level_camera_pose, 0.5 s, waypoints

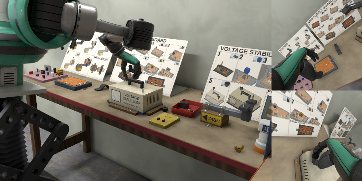R -20 363 1277, 0 100 2, 99 0 16, 18, tips 13 29 125, 24 61 126, 6 61 125, -10 41 57, -22 41 52. L -343 239 1406, 0 100 0, -64 0 -77, 43, tips 15 -18 124, 24 -76 126, 6 -76 125, -10 -40 66, -22 -39 60. Base. Camera 1192, 0 32 95, 100 -1 0
R495591569500600502599500516018t500500500i500500500m500500500r500500500l500500500 L414560601500600500436500423043t500500500i500500500m500500500r500500500l500500500 B500500500

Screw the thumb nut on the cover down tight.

R495591569500600500567500426003t505517495i498491497m500494497l500501499 L414560601500600500436499423043t500499500m501501500l500500499
